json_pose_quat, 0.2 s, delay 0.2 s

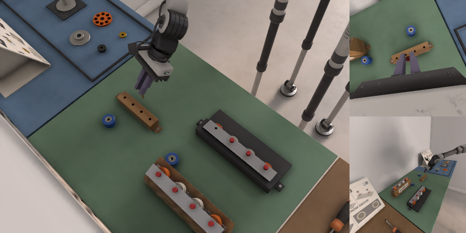R 796 -16 123, 57 3 -82, 7 -100 2, 12. Base. Camera 991 577 986, -23 -45 -86, -86 51 -4
{"arm": {"position": [0.796, -0.016, 0.123], "rotation": [0.003, -0.954, -0.037, -0.299], "gripper": 0.012}, "base": [0.000, 0.000, 0.000]}

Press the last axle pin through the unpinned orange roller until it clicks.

{"arm": {"position": [0.732, 0.076, 0.122], "rotation": [0.022, -0.950, -0.089, -0.299], "gripper": 0.000}}
